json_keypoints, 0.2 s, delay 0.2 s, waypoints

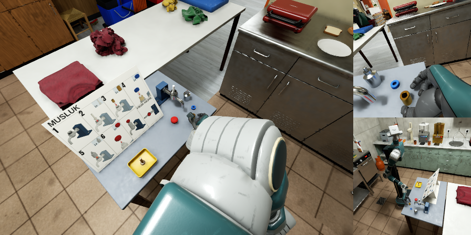R 250 -494 29, 67 -37 -64, -49 -87 0, 24, tips 15 20 125, 15 74 126, 6 43 74, -10 40 66, -22 39 59. Base. Head -57 57. Camera 88 -63 728, 29 -45 -84, -84 -54 0
{"arm": {"points": [169.9, -449.3, 105.7, 261.0, -474.9, 28.7, 239.4, -513.4, 28.6], "thumb": [15.4, 19.6, 124.9], "index": [15.4, 74.3, 125.6], "middle": [6.2, 43.2, 74.0], "ring": [-10.0, 40.4, 66.1], "little": [-21.6, 39.5, 59.1]}, "base": [0.0, 0.0, 0.000], "head": [-0.999, 0.998]}

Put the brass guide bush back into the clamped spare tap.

{"arm": {"points": [179.3, -453.8, 102.3, 270.4, -479.2, 25.3, 248.7, -518.0, 25.2], "thumb": [15.5, 19.2, 124.9], "index": [15.3, 73.4, 125.5], "middle": [6.1, 43.1, 74.0], "little": [-21.7, 39.6, 58.6]}, "head": [-0.999, 0.997]}
